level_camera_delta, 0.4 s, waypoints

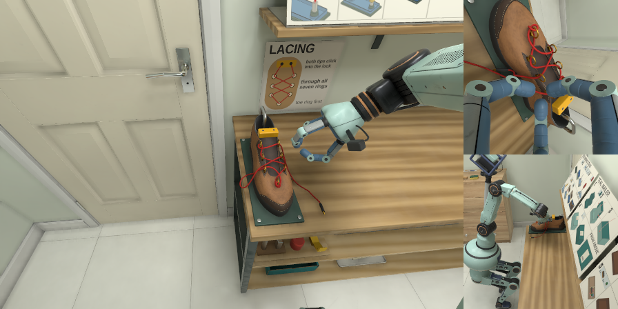R 162 354 367, -69 72 0, -56 -55 62, 17, tips 0 -16 133, 14 8 132, -14 8 132. Base. Head -5 46. Camera 1305, 0 72 70, 100 0 0

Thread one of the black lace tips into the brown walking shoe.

R509539506497478542500t500501500i500500500m500500500 B500500500 E499500
